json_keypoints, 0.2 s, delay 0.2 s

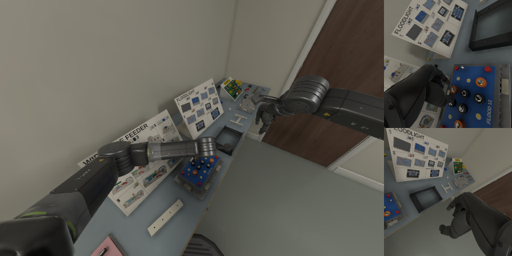R 489 -243 302, 0 0 -100, 100 -5 0, 27, tips 15 17 124, 15 76 126, 7 43 74, -10 41 66, -21 39 60. L 479 7 88, -3 14 -99, -98 -22 0, 14, tips 15 -27 125, 15 -68 125, 6 -43 74, -10 -41 66, -21 -39 59. Base. Head 4 42. Camera 78 3 650, 74 5 -67, 7 -100 0
{"right": {"points": [488.7, -243.5, 422.3, 464.9, -242.1, 302.4, 512.3, -244.6, 302.3], "thumb": [15.0, 17.3, 124.3], "index": [14.6, 76.0, 125.8], "middle": [6.6, 43.4, 73.8], "ring": [-9.7, 40.8, 66.2], "little": [-21.0, 39.3, 59.6]}, "left": {"points": [483.1, -9.1, 207.0, 462.5, 3.8, 88.3, 495.4, 11.1, 88.1], "thumb": [14.8, -26.9, 124.5], "index": [14.9, -68.0, 125.3], "middle": [6.2, -43.0, 73.9], "ring": [-10.2, -40.7, 66.2], "little": [-21.2, -39.4, 59.2]}, "base": [0.0, 0.0, 0.000], "head": [0.071, 0.732]}

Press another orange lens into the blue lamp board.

{"right": {"points": [488.6, -242.7, 422.6, 464.5, -241.3, 302.6, 512.4, -243.8, 302.6], "middle": [6.5, 43.6, 73.6], "ring": [-9.8, 40.8, 65.7], "little": [-20.7, 39.3, 59.5]}, "left": {"points": [480.0, 1.4, 205.5, 467.3, 5.5, 85.7, 489.5, 10.4, 85.7], "thumb": [14.9, -34.9, 124.5], "index": [15.2, -60.4, 125.4], "middle": [6.1, -43.2, 74.2], "ring": [-10.2, -40.7, 66.3], "little": [-21.5, -39.4, 58.5]}}
